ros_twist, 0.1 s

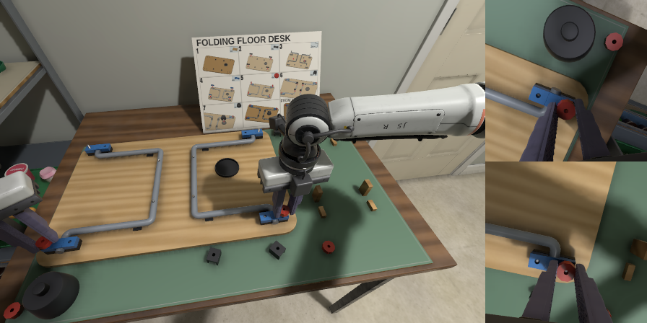R 408 -146 64, 0 0 -100, 8 -100 0, 25. L 408 378 65, 0 0 -100, -51 86 0, 25. Base. Camera 148 -12 538, 66 -10 -74, -14 -99 0

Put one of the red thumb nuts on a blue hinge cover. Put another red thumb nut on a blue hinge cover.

right_twist: {linear: {x: 0.000, y: 0.000, z: 0.000}, angular: {x: 0.00, y: 0.00, z: -2.05}}
right_gripper: {position: 0.019}
left_twist: {linear: {x: 0.000, y: 0.000, z: 0.000}, angular: {x: -0.01, y: -0.04, z: -1.71}}
left_gripper: {position: 0.019}
cmd_vel: {linear: {x: 0.000, y: 0.000}, angular: {z: 0.00}}
